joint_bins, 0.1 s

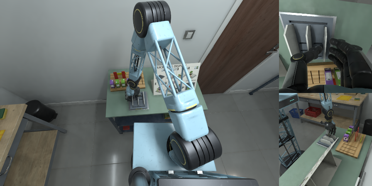R joints -21 58 8 118 -41 3 -29, 521 274 75, 0 10 -100, -9 99 10, 20, tips 0 -23 176, 30 21 178, 0 20 178, -30 21 178. Torso joints 796. Base. Camera 7 204 1070, 49 0 -87, 1 -100 0

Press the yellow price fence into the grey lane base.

131 126 132 127 128 133 127 67 128 125 128 128 131 128 128 131 128 128 131 128 128 128 128 128
